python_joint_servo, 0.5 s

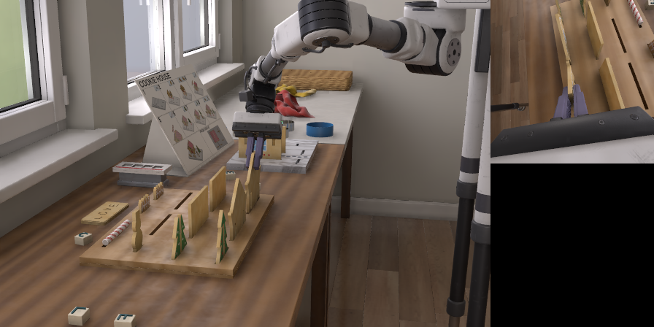R joints -57 105 111 125 103 98 -158, 627 127 118, 0 59 -81, 100 1 0, 7. Torso joints 650. Base. Camera 327 1552 511, 21 -94 -26, -98 -22 0
arm.servo_j([-0.997, 1.832, 1.929, 2.185, 1.805, 1.711, -2.756])
arm.gripper.move(0.007)
torso.move(0.650)
base.move(0.000, 0.000, 0.000)

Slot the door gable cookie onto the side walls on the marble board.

arm.servo_j([-0.985, 1.931, 1.792, 2.194, 1.727, 1.731, -2.595])
arm.gripper.move(0.008)
